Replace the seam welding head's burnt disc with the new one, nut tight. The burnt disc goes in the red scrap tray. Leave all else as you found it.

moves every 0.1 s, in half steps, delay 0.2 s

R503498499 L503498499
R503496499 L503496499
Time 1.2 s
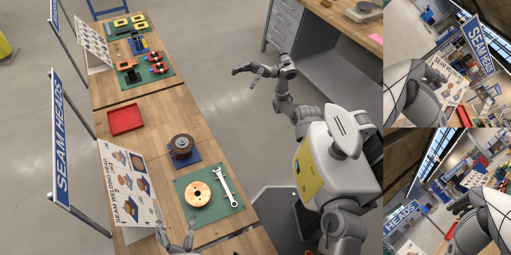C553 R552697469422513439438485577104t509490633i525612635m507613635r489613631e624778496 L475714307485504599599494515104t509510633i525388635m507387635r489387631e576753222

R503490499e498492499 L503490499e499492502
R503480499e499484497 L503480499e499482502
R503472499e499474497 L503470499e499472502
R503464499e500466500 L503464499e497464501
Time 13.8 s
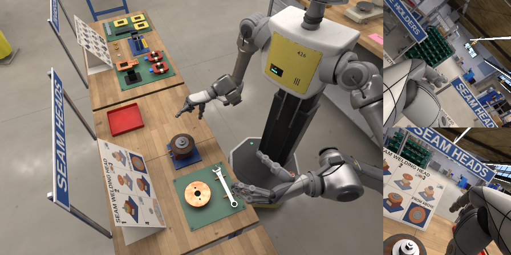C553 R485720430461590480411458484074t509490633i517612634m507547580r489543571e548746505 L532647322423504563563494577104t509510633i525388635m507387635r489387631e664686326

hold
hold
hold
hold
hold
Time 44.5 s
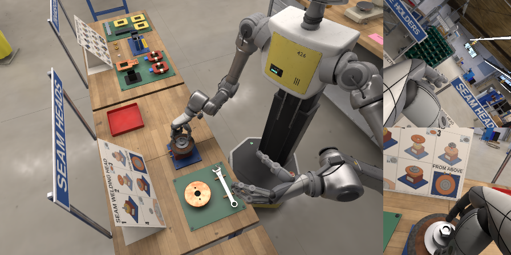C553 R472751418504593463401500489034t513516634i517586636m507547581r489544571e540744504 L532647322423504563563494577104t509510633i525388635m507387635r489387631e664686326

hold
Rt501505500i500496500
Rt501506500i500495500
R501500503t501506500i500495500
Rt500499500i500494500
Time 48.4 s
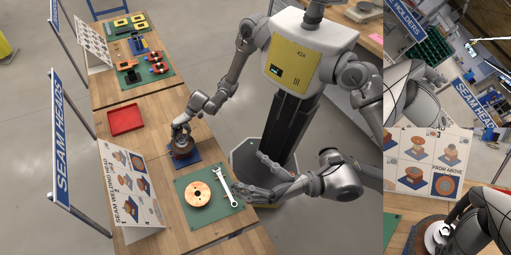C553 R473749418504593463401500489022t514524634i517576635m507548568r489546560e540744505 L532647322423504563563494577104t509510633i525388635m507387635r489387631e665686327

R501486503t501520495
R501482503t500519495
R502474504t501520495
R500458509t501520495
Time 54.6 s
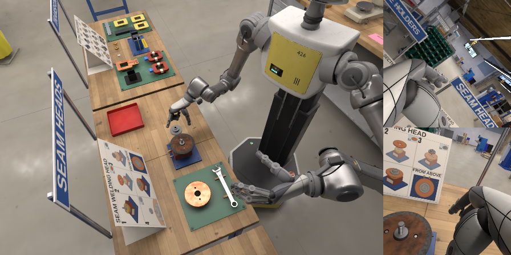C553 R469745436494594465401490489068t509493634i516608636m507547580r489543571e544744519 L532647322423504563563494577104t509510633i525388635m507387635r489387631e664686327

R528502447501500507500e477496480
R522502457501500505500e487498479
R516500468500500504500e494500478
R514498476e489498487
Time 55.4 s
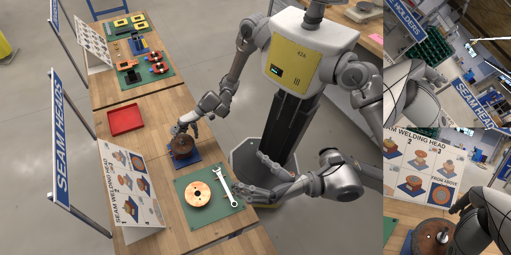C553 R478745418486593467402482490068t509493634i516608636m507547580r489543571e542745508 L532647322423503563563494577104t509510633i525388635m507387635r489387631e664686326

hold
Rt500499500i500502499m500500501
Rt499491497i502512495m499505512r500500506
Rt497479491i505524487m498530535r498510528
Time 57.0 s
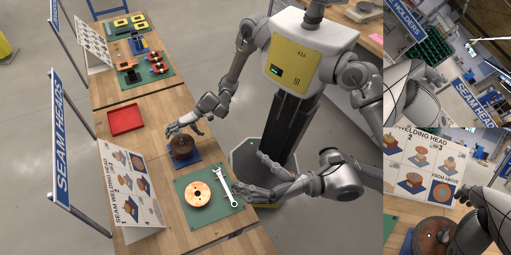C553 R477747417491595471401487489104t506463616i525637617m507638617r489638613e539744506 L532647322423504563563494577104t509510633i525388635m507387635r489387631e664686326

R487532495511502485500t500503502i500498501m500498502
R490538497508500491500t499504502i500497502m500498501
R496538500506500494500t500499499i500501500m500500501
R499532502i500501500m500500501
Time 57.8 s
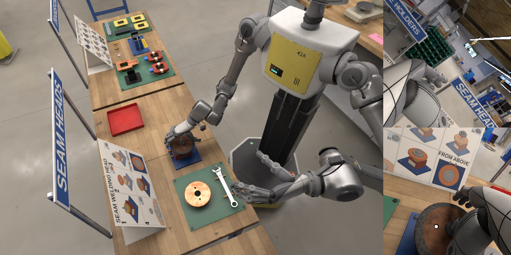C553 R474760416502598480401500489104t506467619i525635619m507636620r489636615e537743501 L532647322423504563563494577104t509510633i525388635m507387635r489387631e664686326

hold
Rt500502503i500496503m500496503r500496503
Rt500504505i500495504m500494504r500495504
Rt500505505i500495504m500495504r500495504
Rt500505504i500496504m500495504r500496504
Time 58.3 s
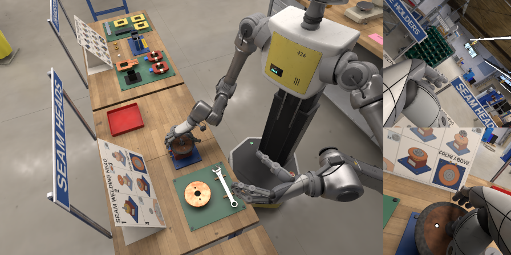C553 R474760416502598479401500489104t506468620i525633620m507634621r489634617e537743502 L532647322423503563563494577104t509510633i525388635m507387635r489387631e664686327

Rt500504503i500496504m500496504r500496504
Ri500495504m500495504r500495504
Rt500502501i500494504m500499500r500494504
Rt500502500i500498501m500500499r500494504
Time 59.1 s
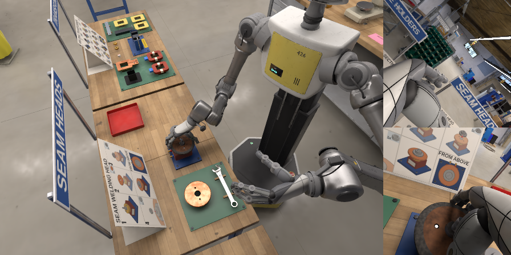C553 R474760416502598479401500489104t507478627i525627626m507628625r489624625e537743502 L532647322423504563563494577104t509510633i525388635m507387635r489387631e664686327

Rt501504502
Rt500504502
Rt500504503
Rt500502501
Rt499495498
Rt499509502i500491504m500496501r500498501
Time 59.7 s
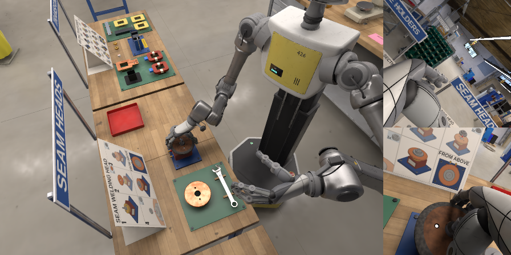C553 R474760416502598479401500489104t508483629i525627626m507628625r489625625e537743502 L532647322423504563563494577104t509510633i525388635m507387635r489387631e664686327

Rt499526505i499482506m500491502r500495502
Rt500540505i499475507m500487503r500494502
Rt499537504r500494502
Rt499538503i499475507m500487503r500494502
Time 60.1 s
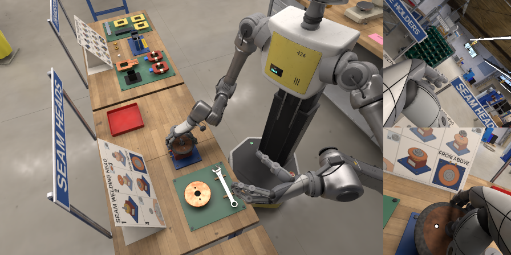C553 R474760416502598479401500489104t508486630i525624627m507626626r489623625e537743502 L532647322423504563563494577104t509510633i525388635m507387635r489387631e664686327

Rt499538503
Rt499537503
Rt499537503m499487503
Rt499538503
Rt499538503
R501496503t499538503
R501492503t499538503r501494502
R501484503t499538503
R501476503t499538504m500488503
R501464503t499538504
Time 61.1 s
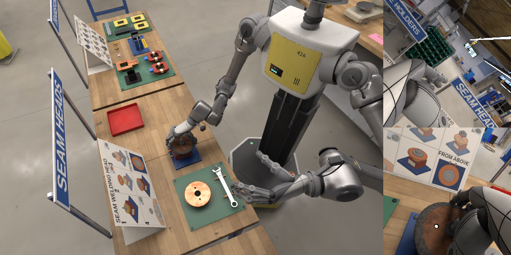C553 R474760416502598479401500489104t508486629i525624628m507625626r489623626e537743502 L532647322423504563563494577104t509510633i525388635m507387635r489387631e665686327

R502454504t499539503
R501432505t499539503
R497416505t499539503
R479422516500502500500t499539503
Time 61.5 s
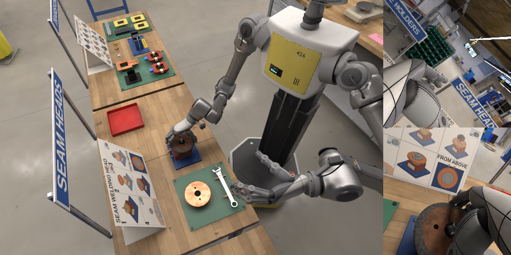C553 R474753416503598479401500489104t508485630i525623628m507625627r489622626e535743499 L532647322423504563563494577104t509510633i525388635m507387635r489387631e665686327

R451450537500508500500t499539503e457486499
R430474554502512501500t499539503e457486519
R420490563502512501500t499539503e464488528
R418498564500512500500t499539503e470488529
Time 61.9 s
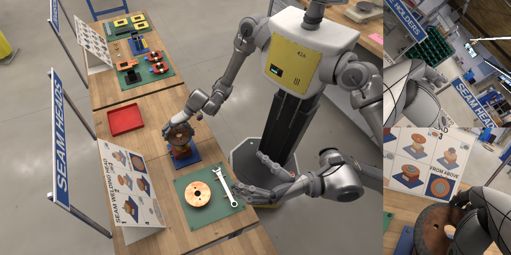C553 R468742420502598479400500493104t508486630i526623628m507625627r489622626e528740499 L532647321423503563563494577104t509510633i525388635m507387635r489387631e665686327

R420504563500512500500t499539503e470488529
R420502563501514503500t499539503e471488527
R419502562501514503500t499539503e469486526
R419502562501514503500t499539503i498476506e468484523
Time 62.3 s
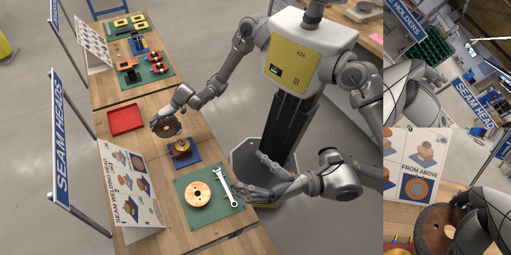C553 R453743432501598479400501500104t508486630i526623628m507625627r489622626e523738503 L531647322423504563563494577104t509510633i525388635m507387635r489387631e665686327

R419502562501514503500t499539503e468482521
R420500563501512503500t499539503e467480518
R420500563501512503500t499539503e466480515
R421500561501514503500t499539503e465478512
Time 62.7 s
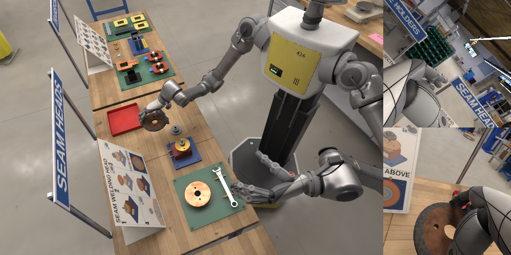C553 R435745444499598479400501510104t508486630i525624628m507625627r489622626e517735509 L531647322423504563563494577104t509510633i525388635m507387635r489387631e665686327

R420500563501514503500t499539503e464476511
R420500560501514503500t499539503e463474509
R420500563501514503500t499539503e461472508
R421500561501512503500t499539503e460470505
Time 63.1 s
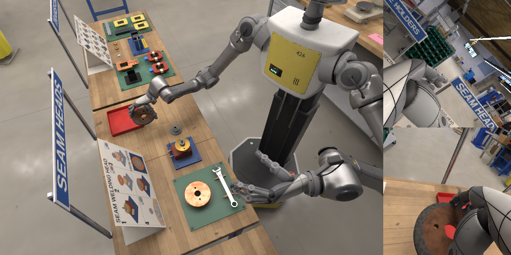C553 R418747457497598479402501519104t508486630i525623628m507625627r489622626e511731513 L531647322423504563563494577104t509510633i525388635m507387635r489387631e665686327

R421500561501512503500t499539503e459468500
R422506559501514503500t499539503e461468496
R430520554501512503500t499539503e465470494
R444534546502510504500t499539503e473478491
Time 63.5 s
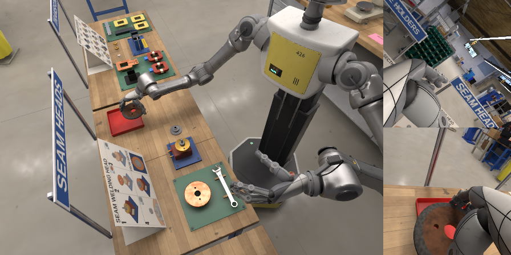C553 R401750470495598479404501527104t508486630i525624628m507625627r489622626e503725514 L531647322423504563563494577104t509510633i525388635m507387635r489387631e665686327

R461548533502508504500t499539503e483486486
R478554522t499539503e491496483
R492554509t499539503e498502483
R501550503t499539503e500504484
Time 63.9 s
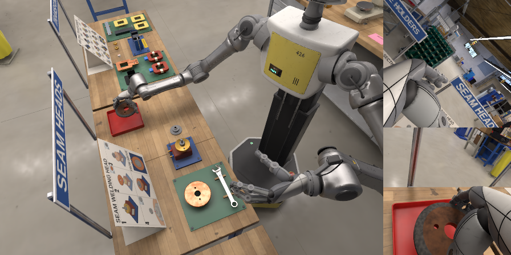C553 R388759479494598479406502534104t508486630i525624628m507625627r489622626e498720513 L531647322423504563563494577104t509510633i525388635m507387635r489387631e665686327

R504544500t499539503e500502484
R504536500t499539503e500502484
R504528500t499539503m499489502e497500485
R503518499t499539503e496498486
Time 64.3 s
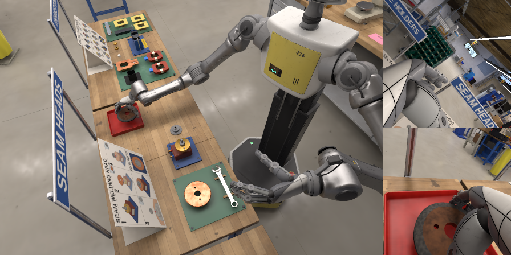C553 R386772481494598480406501535104t508486630i525623628m507625627r489622626e498721511 L531647322423504563563494577104t509510633i525388635m507387635r489387631e665686327

R504510500502502501500t499539503e495498488
R504502500t499539503m500489502r502494502e496498491
Rt499539503e494498494
Rt499539503
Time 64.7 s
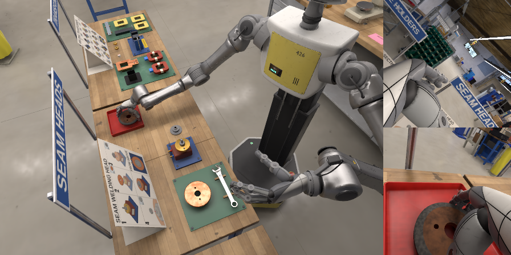C553 R386778481493598480406501535104t508486630i525624628m507625627r489622626e498722509 L531647322423504563563494577104t509510633i525388635m507387635r489387631e665686327

Rt499539503
Rt499539503r501493502
Rt499539503
Rt499539503
R505490499t499539503
Rt499539503
Rt499539503
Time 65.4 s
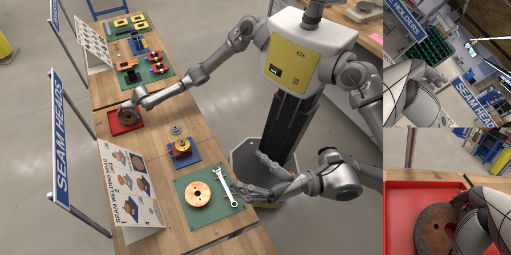C553 R386779480493598480407501536104t508486630i525624628m507625627r489623626e498722509 L531647322423504563563494577104t509510633i525388635m507387635r489387631e665686327

R504490500t499539503
Rt499539503
R504496500t499534503i498480506m500491502r501494502
Rt499514503i499492503m500496501r500498501
Rt500499500i500501500m500501500r500501500
Rm500500499
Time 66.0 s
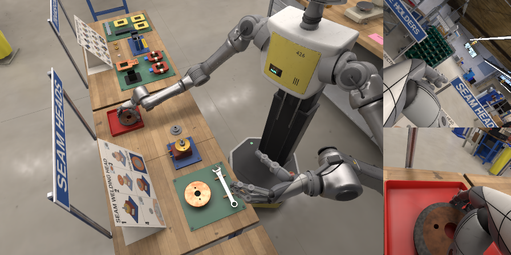C553 R387779480493598480407501536104t508486630i525624628m507626627r489623626e498722508 L531647322423504563563494577104t509510633i525388635m507387635r489387631e665686327

Rt500499499i500501499m500500499r500501499
R503484502t500500499m500501498
R503466502t500498499i500503498m500503498r500502497
R502440501t499492497i500506495m500506495r500506495
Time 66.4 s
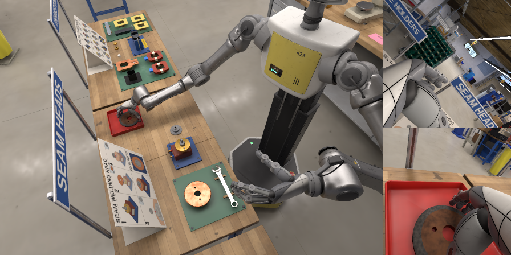C553 R387778480493598481407500536104t508483629i525625627m507627626r489624625e498722508 L532647322423504563563494577104t509510633i525388635m507387635r489387631e665686327

R502422501t498486495i500510492m500509493r500508493
R511406497500498500500t498485490i500511490m500510491r500509493
R525400489497496501500i500507494m500507495r500507494
R547410474497494501500i500502498m499503498
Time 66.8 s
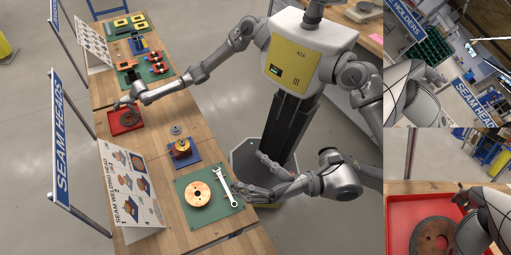C553 R387765480492598481407500536104t507473626i525633621m507634620r489631619e498722511 L531647322423504563563494577104t509510633i525388635m507387635r489387631e665686327

R570426462498490503500t500499498i500499501m499499501e524518518
R588452451498488503500m500498502
R594474448498486503500m500498502
R599484444497486505500
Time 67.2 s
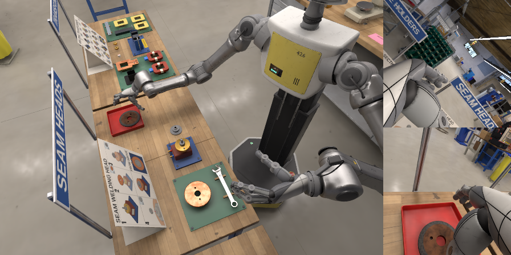C553 R398748474490597479405497531104t506466618i525636617m506638617r489636615e502724515 L531647322423504564563494577104t509510633i525388635m507387635r489387631e665686327

R601488445495486504500m500499501
R601488445496486502500e550530501
R601488445498484503500
R601488445497484505500
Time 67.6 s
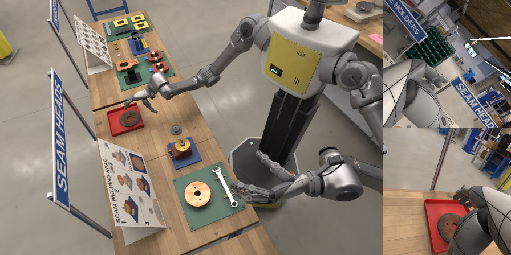C553 R418744462488596476403493522104t506465618i525636618m506637618r489636614e513732516 L532647322423504564563494577104t509510633i525388635m507387635r489387631e664686326

R601490445495486504500
R599488444495486504500
R599488444495486504500e544520488
R601488445498486503500e541518489
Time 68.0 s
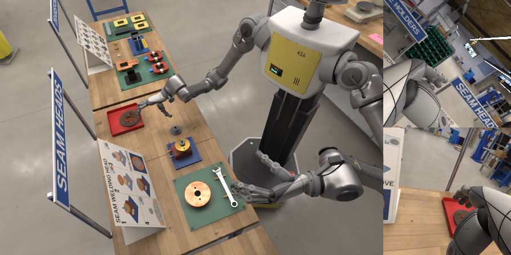C553 R441741448485595473401488511104t506465618i525636618m506636619r489636614e527739515 L532647322423504563563494577104t509510633i525388635m507387635r489387631e664686327

R601488445498486503500e541516484
R599490444495484504500e543516481
R598490441495484504500e543516476
R594492436497486505500e539512467
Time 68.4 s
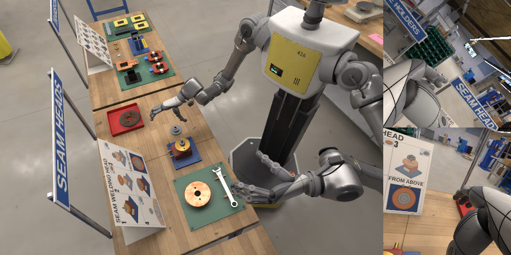C553 R458739438484594470401484503104t506465618i525636618m506636619r489636614e534742513 L532647322423504563563494577104t509510633i525388635m507387635r489387631e664686326

R587496428498488503500e524506470
R579504418496490502500e497500473
R568510412497492501500e470494472
R555516407497494501500e467492456
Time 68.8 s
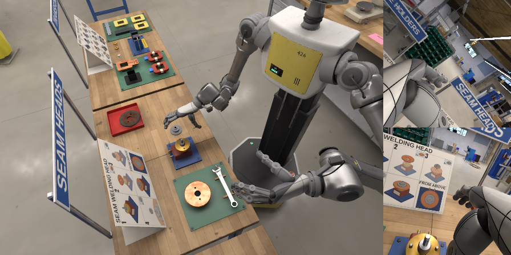C553 R477737423483593467402480495104t506465618i525636618m506636619r489636614e542744508 L532647322423503563563494577104t509510633i525388635m507387635r489387631e664686326

R545522401498494499500e462488446
R536526396498496499500e455484438
R527526396e452478431
R524526397e445470427
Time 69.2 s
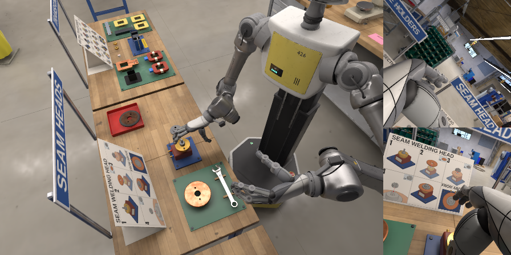C553 R488741402483592466403479491104t506465618i525636618m506636619r489636614e536743500 L532647322423504563563494577104t509510633i525388635m507387635r489387631e664686326

R521528399e439462426
R518528404e458466425
R516524412e488476424
R517520422e507482431
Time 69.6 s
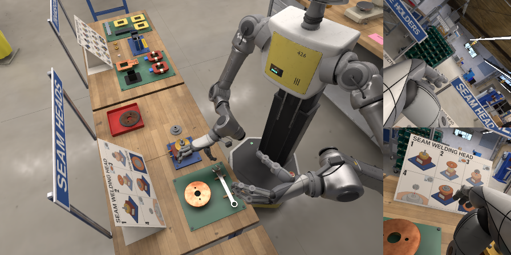C553 R493748380483592466403479491104t506465618i525636618m506636619r489636614e525737485 L532647322423504563563494577104t509510633i525388635m507387635r489387631e664686327

R516516431e512482438
R514514443e512484447
R511512453
R506510465
